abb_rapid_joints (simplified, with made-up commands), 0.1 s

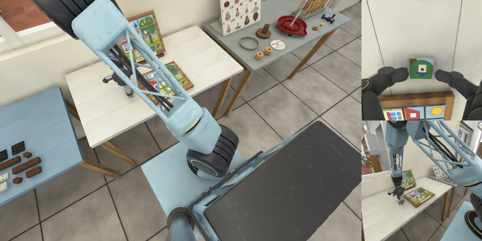R joints -28 42 -24 108 29 33 -8, 696 103 24, 4 0 -100, 99 -12 4, 47, tips 0 -36 158, 30 125 157, 0 34 161, -30 125 157. Torso joints 472. Camera -6 169 803, 38 -25 -89, -55 -83 0
MoveAbsJ [-27.6,42.2,-23.6,108.4,29.1,32.8,-7.8], v10, fine, tool0;
g_MoveTo 47.3;
Set_thumb [0.0,-36.2,157.9];
Set_index [30.3,124.5,157.2];
Set_middle [0.0,34.4,160.6];
Set_ring [-30.3,124.7,156.8];
Set_torso [471.9];

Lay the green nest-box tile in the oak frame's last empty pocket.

MoveAbsJ [-27.0,43.0,-22.9,108.5,29.6,31.7,-8.3], v80, fine, tool0;
g_MoveTo 43.7;
Set_thumb [0.0,-33.7,157.9];
Set_index [30.3,123.9,157.4];
Set_middle [0.0,31.4,160.6];
Set_ring [-30.3,124.6,157.3];
